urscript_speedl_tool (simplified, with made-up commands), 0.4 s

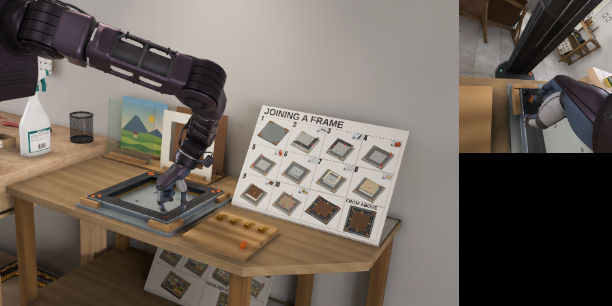R -108 544 1266, 16 99 5, -94 17 -29, 19, tips 13 18 105, 12 62 106, 5 36 62, -8 34 56, -18 33 50. Base. Camera 585, 2 29 96, 100 -6 0

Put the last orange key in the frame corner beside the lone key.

speedl(in_tool([-0.001, 0.000, -0.005, 0.00, 0.00, 0.00]), a=5)
rq_move(197)
set_thumb([0.000, 0.000, 0.000])
set_index([0.001, -0.008, 0.000])
set_middle([0.000, 0.000, 0.000])
set_ring([0.000, 0.000, 0.000])
set_little([0.000, 0.000, 0.000])
set_base([0.000, 0.000, 0.000])
